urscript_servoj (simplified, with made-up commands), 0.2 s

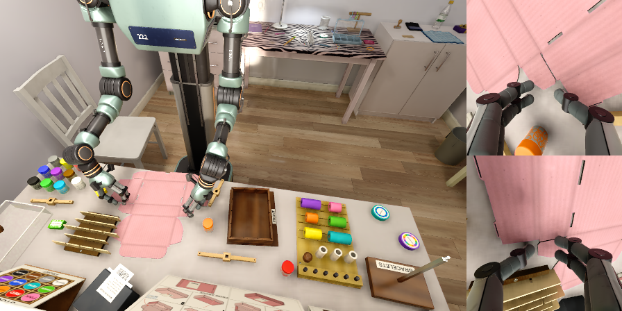R joints 11 -1 72 21 -74 -102, 513 -143 24, 16 36 -92, -17 93 34, 28, tips 0 -22 145, 12 23 147, -12 23 147. L joints 6 0 79 19 -72 -35, 500 161 25, 23 -32 -92, -81 46 -36, 29, tips 0 23 145, 12 -23 147, -12 -23 147. Torso joints 805. Base. Camera 905 373 817, -66 -10 -74, -16 99 1
right: servoj([0.2002, -0.0229, 1.2569, 0.3613, -1.2980, -1.7777])
right: rq_move(198)
right: set_thumb([0.000, -0.022, 0.145])
right: set_index([0.012, 0.023, 0.147])
right: set_middle([-0.012, 0.023, 0.147])
left: servoj([0.0999, -0.0051, 1.3859, 0.3374, -1.2536, -0.6141])
left: rq_move(197)
left: set_thumb([0.000, 0.023, 0.145])
left: set_index([0.012, -0.023, 0.147])
left: set_middle([-0.012, -0.023, 0.147])
set_torso([0.805])
set_base([0.000, 0.000, 0.0000])

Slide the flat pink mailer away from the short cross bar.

right: servoj([0.1380, -0.0240, 1.3309, 0.3584, -1.3131, -1.7726])
right: rq_move(195)
right: set_thumb([0.000, -0.024, 0.146])
left: servoj([0.0423, -0.0070, 1.4513, 0.3343, -1.2626, -0.6107])
left: rq_move(195)
left: set_thumb([0.000, 0.024, 0.146])
set_base([0.000, 0.000, 0.0001])
